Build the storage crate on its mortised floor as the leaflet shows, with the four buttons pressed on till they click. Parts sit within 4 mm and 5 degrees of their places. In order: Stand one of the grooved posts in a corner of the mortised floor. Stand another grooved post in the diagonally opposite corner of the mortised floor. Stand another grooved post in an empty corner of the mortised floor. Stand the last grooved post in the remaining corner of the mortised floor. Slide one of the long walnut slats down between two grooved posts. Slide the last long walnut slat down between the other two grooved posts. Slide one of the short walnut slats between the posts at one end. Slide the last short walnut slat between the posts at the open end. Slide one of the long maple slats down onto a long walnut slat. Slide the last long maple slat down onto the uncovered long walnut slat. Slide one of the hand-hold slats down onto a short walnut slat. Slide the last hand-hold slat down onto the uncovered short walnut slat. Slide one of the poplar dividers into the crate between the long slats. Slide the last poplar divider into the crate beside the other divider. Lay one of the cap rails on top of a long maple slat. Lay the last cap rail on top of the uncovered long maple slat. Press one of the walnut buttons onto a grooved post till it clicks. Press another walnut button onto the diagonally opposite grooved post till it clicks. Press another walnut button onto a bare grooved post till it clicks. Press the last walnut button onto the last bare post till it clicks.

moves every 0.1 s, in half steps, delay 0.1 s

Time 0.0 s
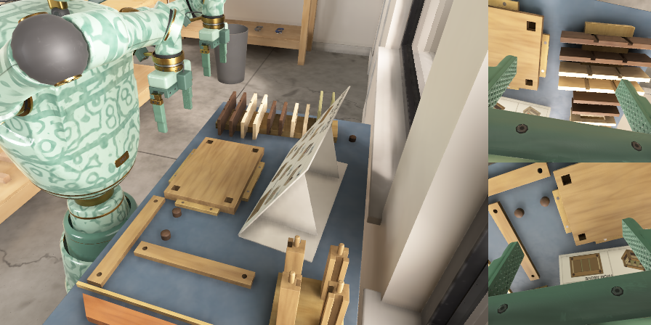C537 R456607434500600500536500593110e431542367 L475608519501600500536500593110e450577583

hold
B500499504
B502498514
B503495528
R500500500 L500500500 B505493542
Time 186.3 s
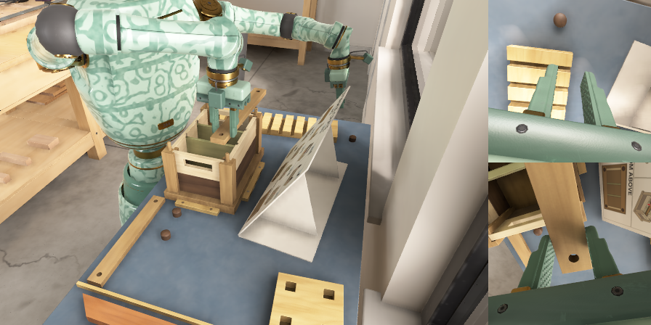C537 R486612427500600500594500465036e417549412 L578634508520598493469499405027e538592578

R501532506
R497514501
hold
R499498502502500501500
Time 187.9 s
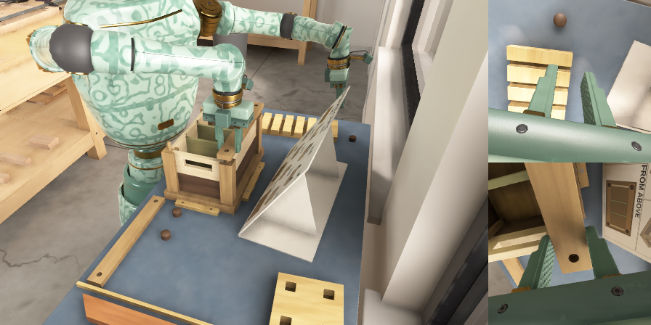C537 R488625429501600500595499469036e419556411 L578634508520598493469499405027e538592578

hold
hold
R499506502
R499514502
R499518502
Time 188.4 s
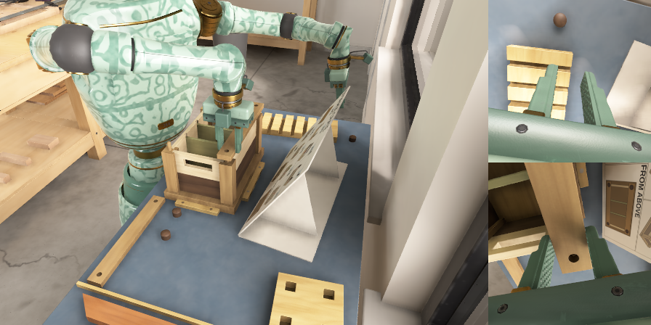C537 R488626430501600500595499469036e420557411 L578634508520598493469499405027e538592578

R500516500
R497514501
R497510501
hold
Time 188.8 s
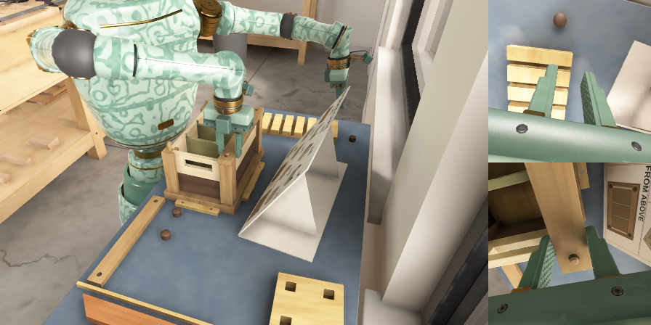C537 R488629429501600500595499469036e420559411 L578634508520598493469499405027e538592578

hold
R500502500500500500517
hold
hold
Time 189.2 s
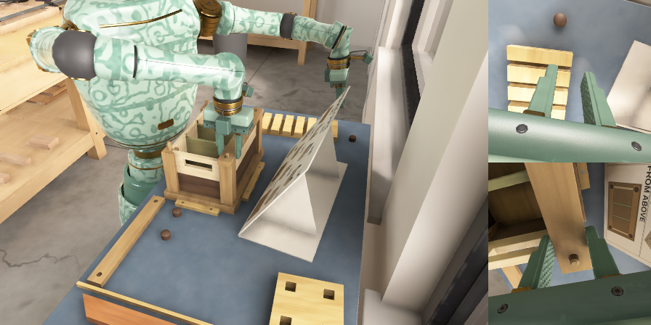C537 R488630429500600500595500469049e420559411 L577634508520598493469499405027e538592578

hold
R499496502
R499482502
R497466498500502500500
R487448491500520500500
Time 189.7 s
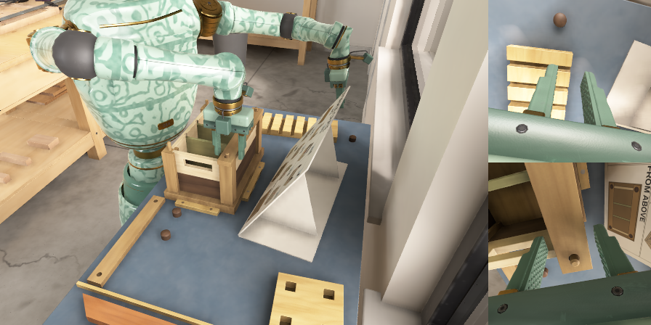C537 R488629430501600500595499469053e420558411 L578634508520598493469499405027e538592578

R474436481500540500500
R455440463500560500500
R438452449500572500500
R430470442502578501500
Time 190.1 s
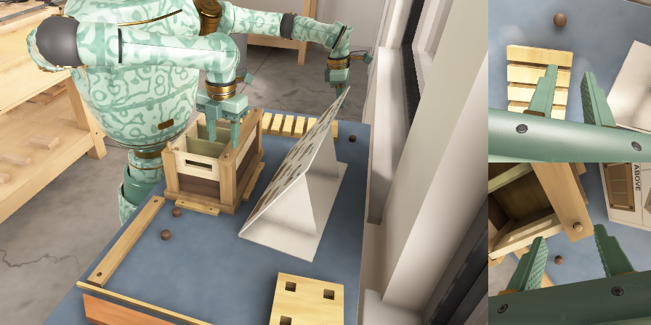C537 R483618425501600500584499446053e413552409 L578634508520598493469499405027e538592578

R430482442502578501500
R434492444500578500500
R434496447499578502500
R435500450499578502500
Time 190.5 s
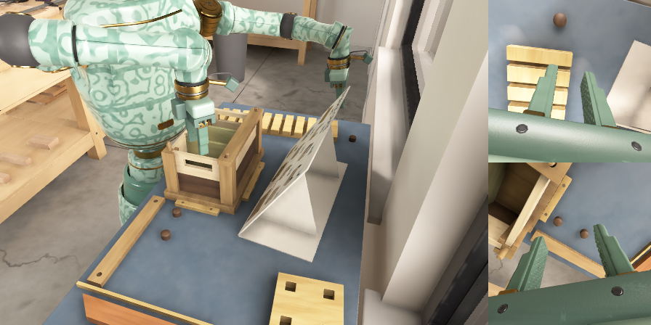C537 R469613414501600500543500410053e398550402 L578634508519598493469499405027e538592578

R437502451500578500500
R439506450500578500500
R441510451502578501500
R442516454501578503500
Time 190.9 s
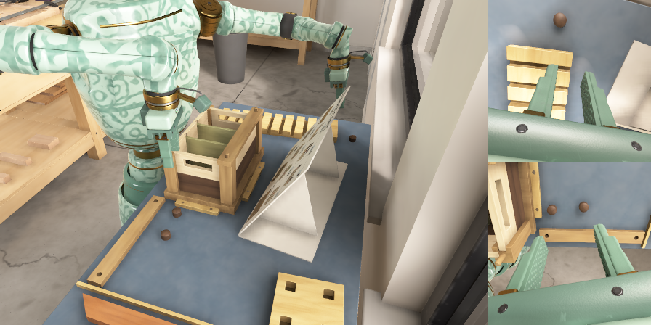C537 R455614402501600500480500402053e381553398 L577634508520598493469499405027e538592578

R442518454499578502500
R442522454499578502500
R442526454500578500500
R442532454500578500500
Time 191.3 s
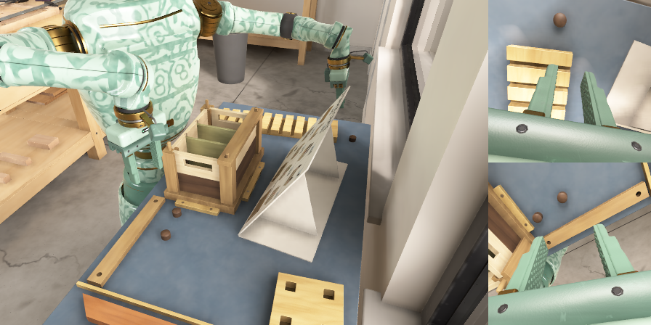C537 R443618392500600500431500428053e370558397 L577634508520598493469499405027e538592578

R442536454500578500500
R440542453499578502500
R440546453499578502500e456524502
R440554453500576500500
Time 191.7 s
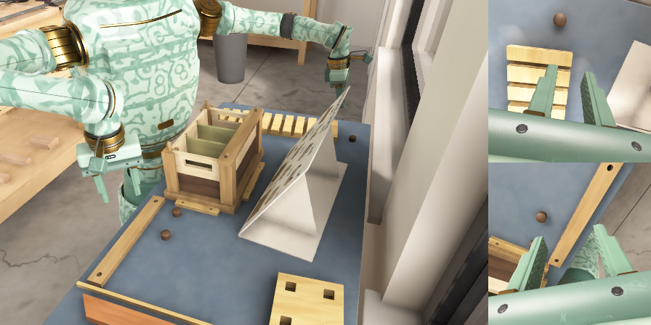C537 R431627382500600500403500476053e360564397 L577634508520598493469499405027e538592578

R443560455498574499500
R452564464499562502500
R466558475499544502500
R483546486500524500500
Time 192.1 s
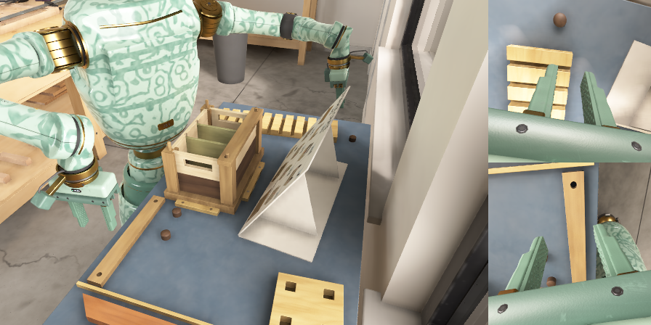C537 R421637374500600500402500520053e354569397 L577634508520598493469499405027e538592578

R493530496498508499500
R497514501
hold
hold
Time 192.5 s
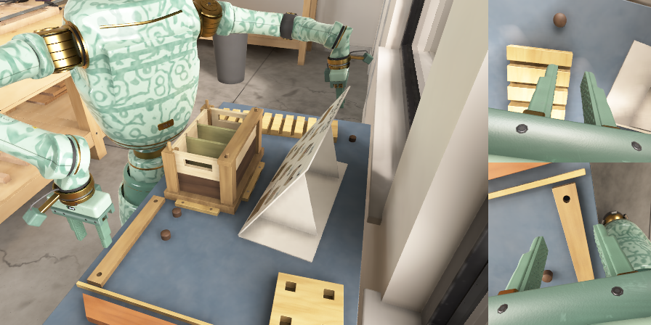C537 R419645373501600500405501531053e353572397 L577634508520598493469499405027e538592578

R500498500
R500500500
R500512500
R500528500
R500550500
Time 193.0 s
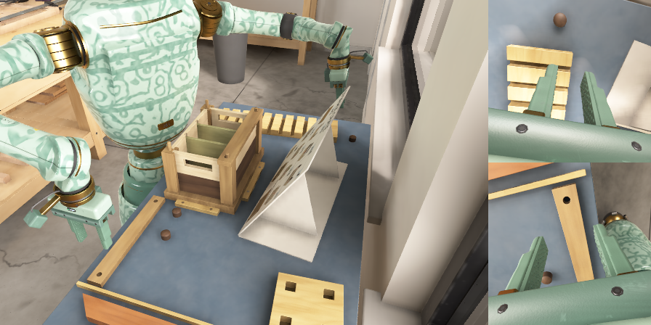C537 R419648372500600500405500531053e354573397 L577634508520598493469499405027e538592578

R499568502
R499572502500500500500
R499570502
R500554500
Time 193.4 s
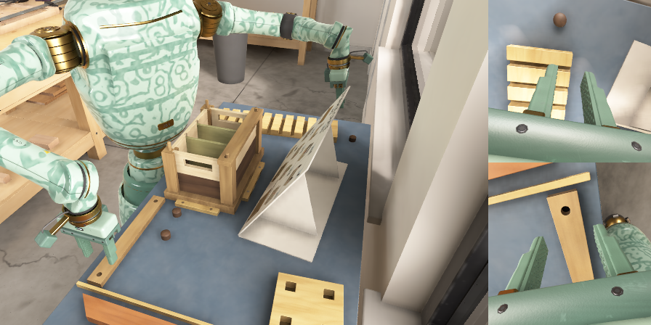C537 R419660373500600500405500531053e356578396 L577634508520598493469499405027e538592578

R500542500e514512497
R500528500
R497518501
R499510502
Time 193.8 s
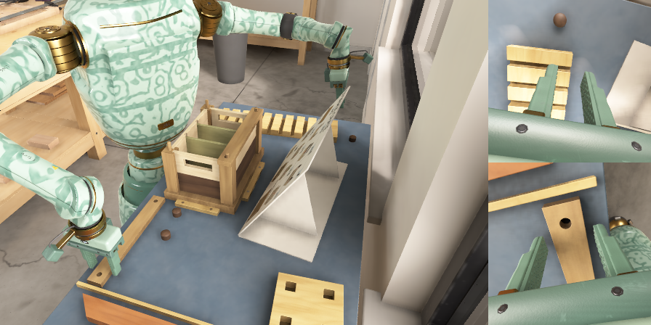C537 R419669372500600500405500531053e359581396 L577634508520598493469499405027e538592578

hold
hold
hold
R500498500500500500460
R500498500500500500460
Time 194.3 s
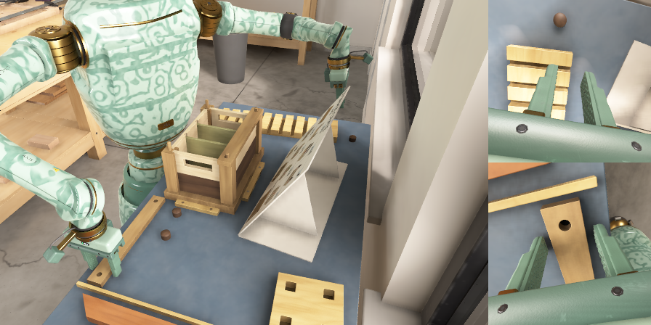C537 R419669373500600500405500531053e359582396 L577634508520598493469499405027e538592578

R500498500500500500462
hold
R499490502
R499474502
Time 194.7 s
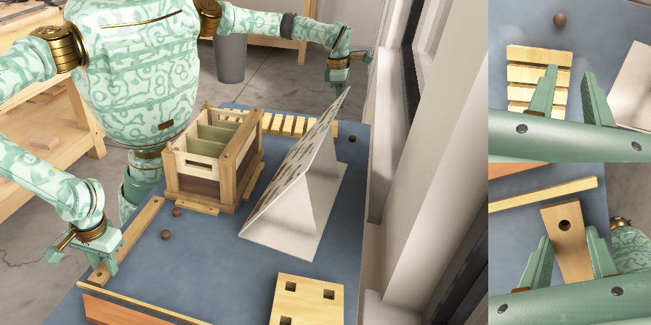C537 R419669372500600500405500531036e359582396 L577634508520598493469499405027e538592578

R500456500
R499440502
R500440500
R499456502
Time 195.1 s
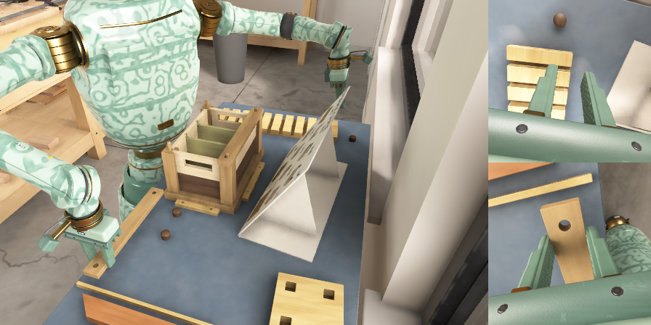C537 R419658372500600500405501531036e356577396 L577634508520598493469499405027e538592578

R499476502
hold
hold
hold
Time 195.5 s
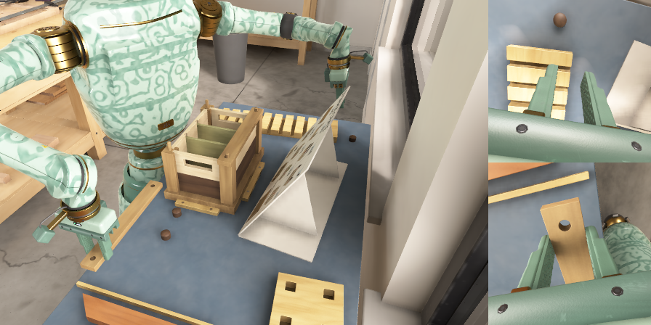C537 R419655373500600500405500531036e355576396 L577634508520598493469499405027e538592578

R493484496
R486464493
R478432497
R476410508
R485400533
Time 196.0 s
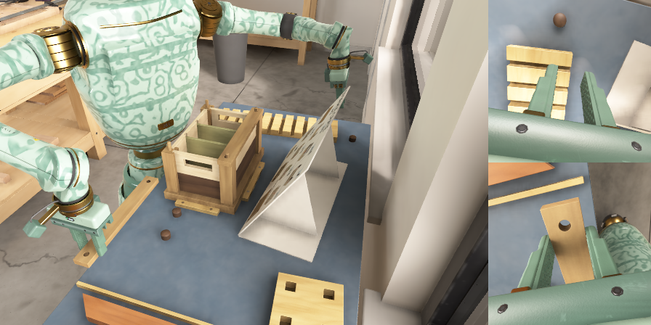C537 R416649372500600500405500531036e352574397 L577634508520598493469499405027e538592578

R502406559
R518416579e492466504
R528426588
R535438595
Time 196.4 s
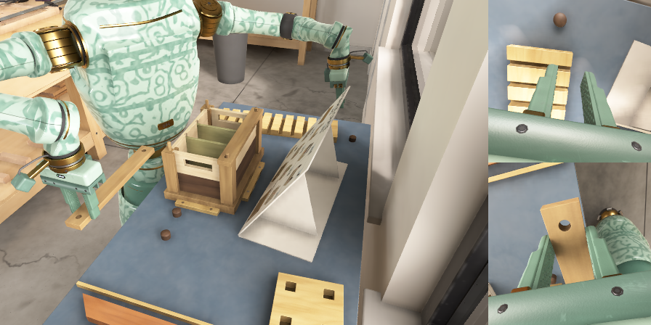C537 R416630382501600499405501531036e346568400 L577634508520598493469499405027e538592578

R540444599
R545450599504500501500
R548454601
R551462604503500499500e563466491
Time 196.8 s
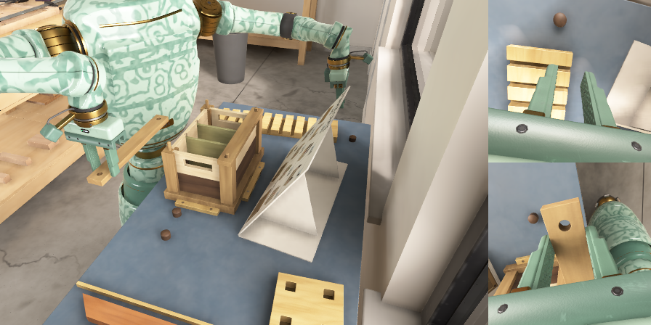C537 R425617404500600500405500531036e355561399 L577634508520598493469499405027e538592578

R554466603
R560474602
R564484600
R568500597
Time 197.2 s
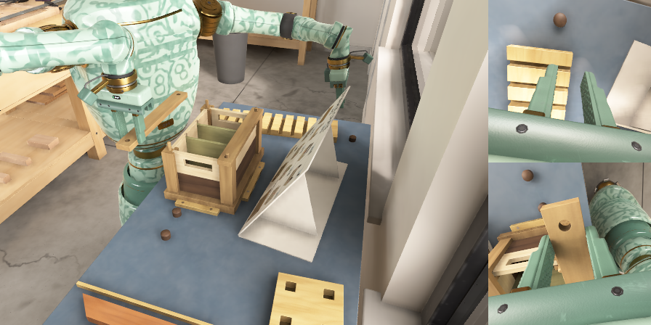C537 R434611422500600499405500531036e367555398 L577634508520598493469499405027e538592578

R568512590
R555530572
R540542548
R521542526
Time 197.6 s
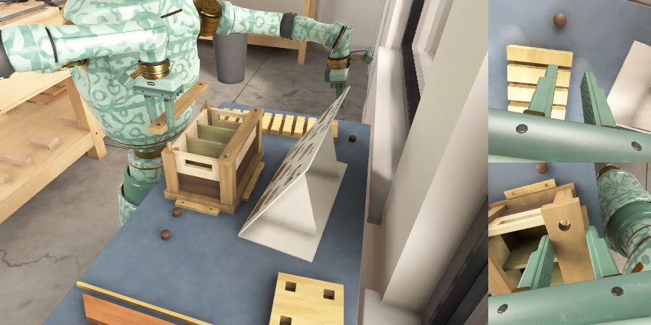C537 R448614440499600500405499531036e391556399 L578634508520598493469499405027e538592578

R507530512
R501516503
hold
hold
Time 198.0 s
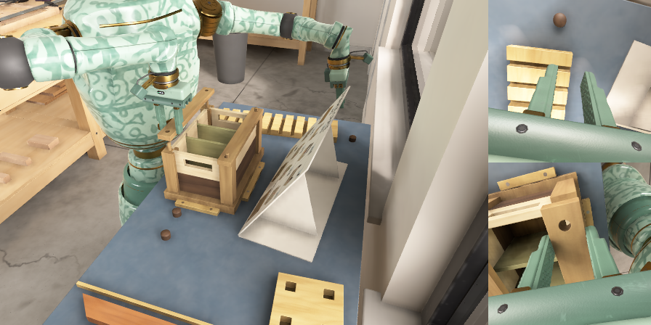C537 R450620442500600500405500531036e393558398 L577634508520598493469499405027e538592578

R499498502
R499500502
R499506502497500501500e505492503
R499514502
R499518502497500501500
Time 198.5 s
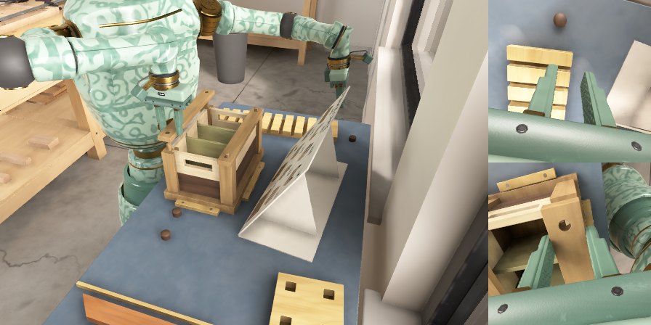C537 R450621442499600499405500531036e394558399 L578634508520598493469499405027e538591578

R498520499
R500516500
R499512502
R499506502
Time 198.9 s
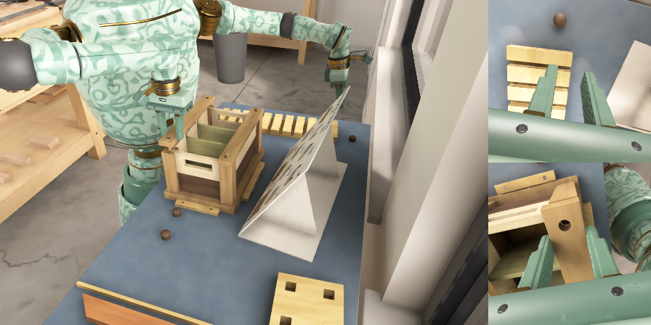C537 R450625442499600498405500531036e395559399 L577634508520598493469499405027e537591578

hold
hold
R500508500
R500516500
R499518502
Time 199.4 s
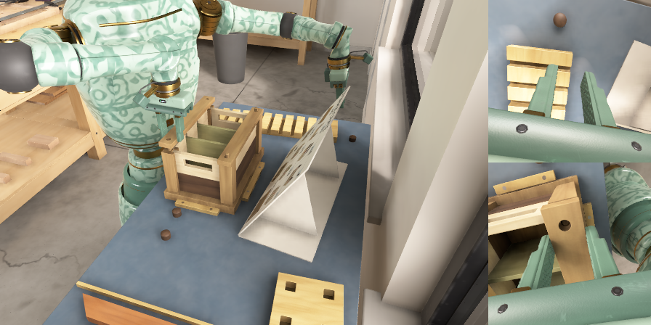C537 R450626442499600498405500531036e395560399 L577634508520598493469499405027e537591578

R499514502
hold
hold
hold
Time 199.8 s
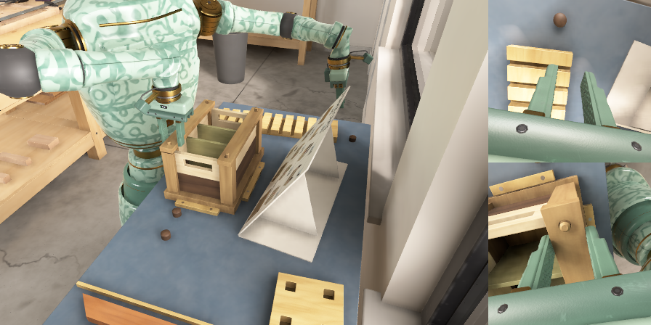C537 R450629442499600499405500531036e395562398 L578634508520598493469499405027e537591578

R500500500
R498502499
R498504499
R499504502497502501500
R499506502
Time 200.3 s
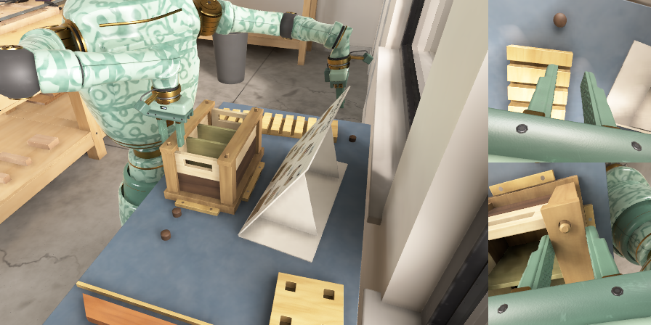C537 R450630442499600499405500531036e395563398 L577634508520598493469499405027e537591578

R500508500
R500498500500500500500
hold
hold
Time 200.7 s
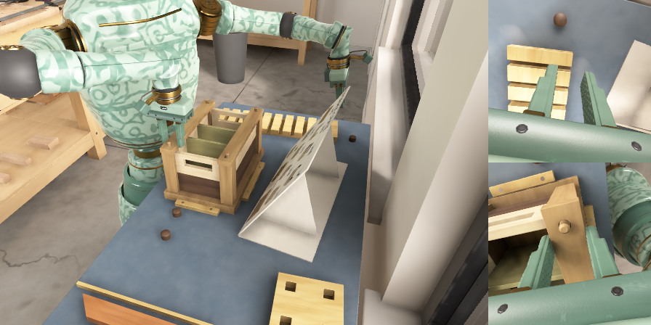C537 R450630442499600498405500531036e396563398 L577634509520598493469499405027e537591578

hold
hold
hold
R499500502500500500517
hold
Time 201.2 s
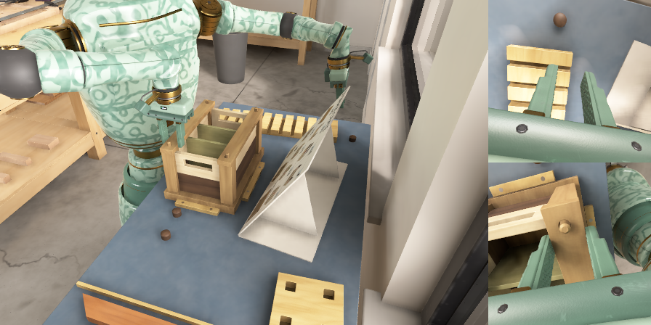C537 R450630442499600498405500531036e396563398 L578634508520598493469499405027e537591578

hold
hold
R500498500
R500486500
R499470497
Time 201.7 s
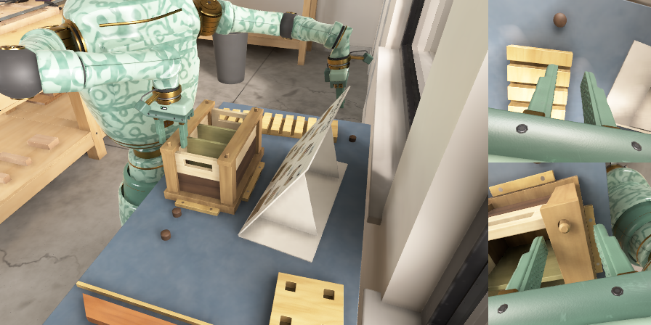C537 R450630442499600498405500531053e396563398 L578634508520598493469499405027e537591578

R497454486500496500500
R497448469500490500500
R496464437500480500500
R496490408500474500500
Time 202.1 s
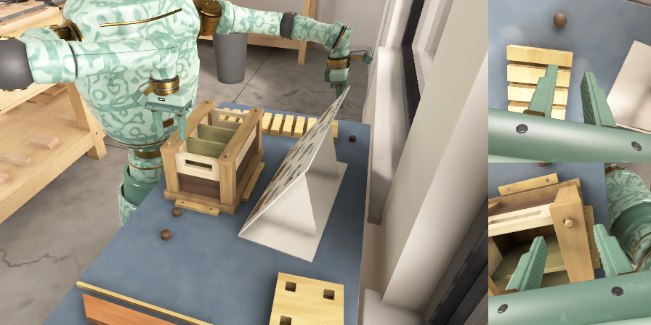C537 R450622439499600498404500528053e392558398 L578634508520598493469499405027e537591578

R496520397503468499500
R494544400501466498500
R493564409500466500500
R495574417500466500500
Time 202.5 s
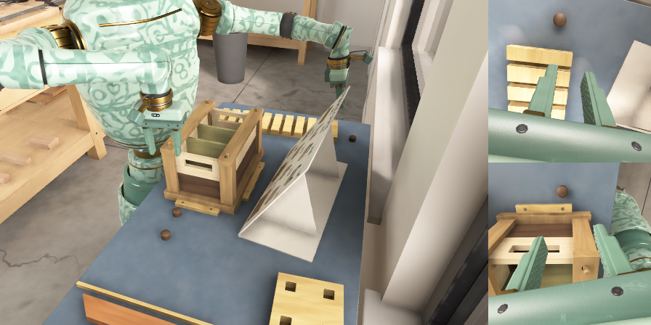C537 R449626417500600500400500504053e381561396 L577634508520598493469499405027e537591578

R496582423500468500500
R496584430498472499500
R496578445498482499500
R498568460498490499500
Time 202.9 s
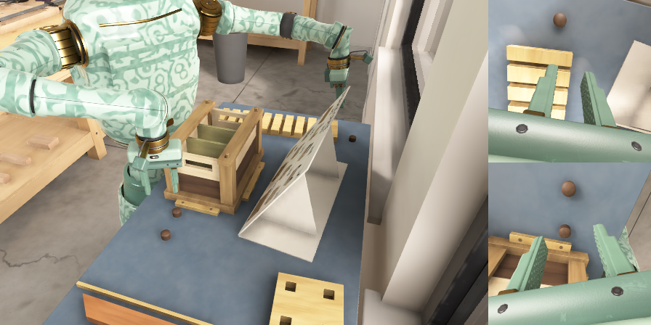C537 R449641403500600501401500484053e380568395 L577634508520598493469499405027e537591578

R500552478
R500534493
R500516500
hold
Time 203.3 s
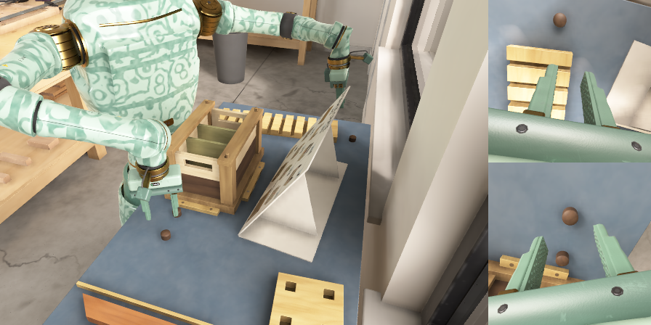C537 R449652398500600500402500480053e380574394 L578634508520598493469499405027e537591578

R499500502
hold
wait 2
R500514500500500500492
R500530500
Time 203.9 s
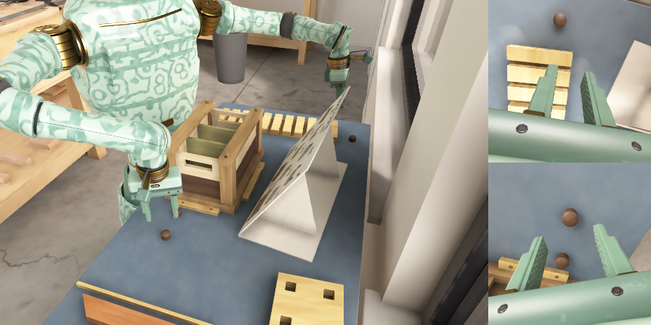C537 R448653398500600500402500480052e381575394 L577634508520598493469499405027e537591578

R497548501
R497558501e513524502
R499554502e513522502
R500542500
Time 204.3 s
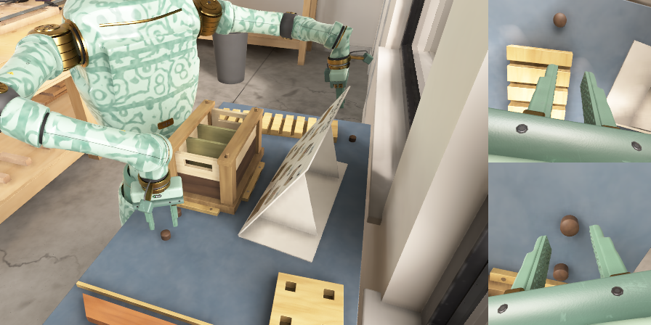C537 R448661398500600500402500480045e382578394 L577634508520598493469499405027e537591578

R500528500
R497520501
hold
hold
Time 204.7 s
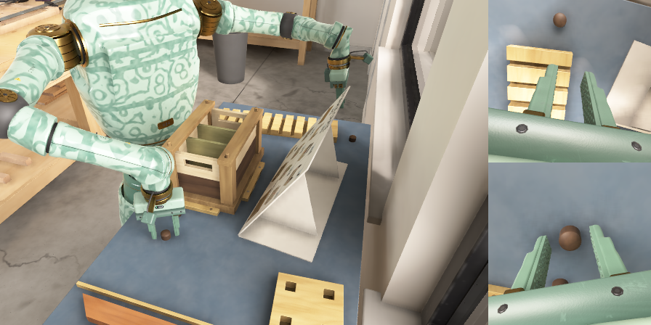C537 R448669398500600500402500480045e384582395 L577634508520598493469499405027e537591578

R500500500500498500500
hold
hold
R500498500500500500460
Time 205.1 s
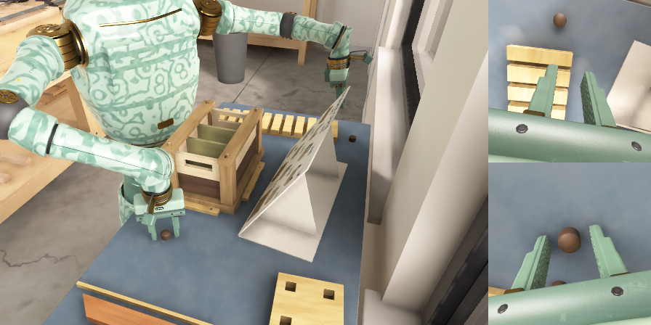C537 R448669398500600500402500479045e384582395 L578634508520598493469499405027e537591578

R500498500500500500460
R499498502500500500464
hold
R500496500
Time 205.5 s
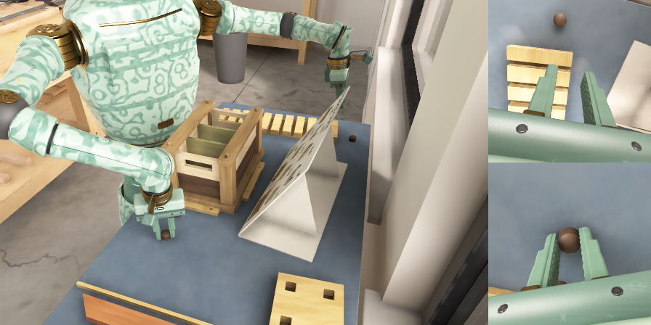C537 R448669398500600500402500479023e384582395 L578634508520598493469499405027e537591578

R500482500
R500466500
R501446503
R500430507
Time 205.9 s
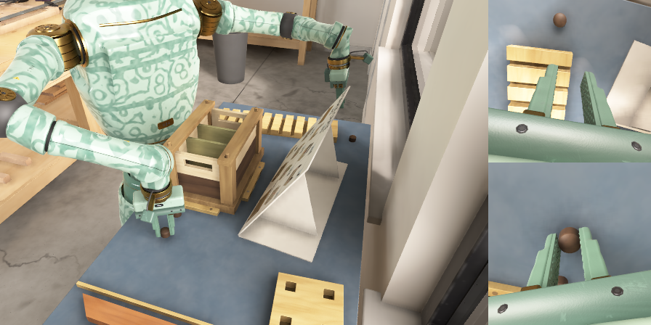C537 R448664398500600500402500479023e382579394 L578634508520598493469499405027e537591578

R501412520
R501398532500498500500
R501390542
R501390549502496501500
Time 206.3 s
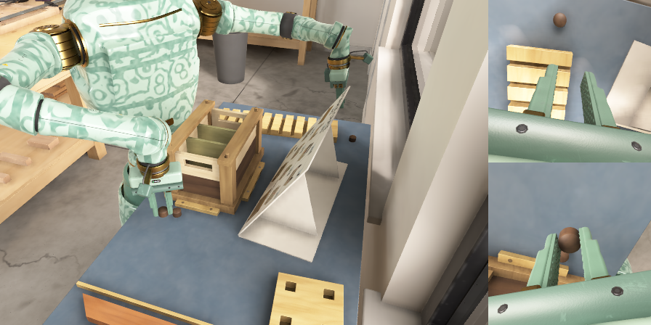C537 R449649401501600500402501479023e380571394 L578634508520598493469499405027e537591578

R501394553
R501398560502496501500
R500402569502496501500
R500412579e516446515
